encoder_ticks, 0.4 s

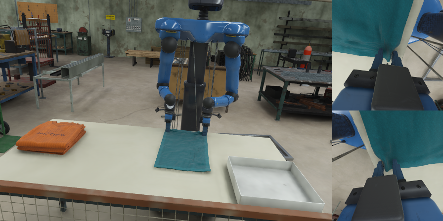R joints -14 -30 126 0 -95 -74, 244 -174 15, 1 0 -100, 100 -4 1, 28. L joints -38 -22 121 0 -99 -54, 250 81 15, 0 0 -100, -100 5 0, 28. Torso joints 713. Base. Camera 1819 -109 736, -94 -5 -35, -8 99 6
1886,1703,3479,2047,966,1212,28,1612,1796,3423,2047,926,1430,28,713,0,0,2048

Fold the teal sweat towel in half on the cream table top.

1888,1710,3471,2048,960,1209,25,1618,1800,3419,2048,927,1424,25,712,0,0,2048
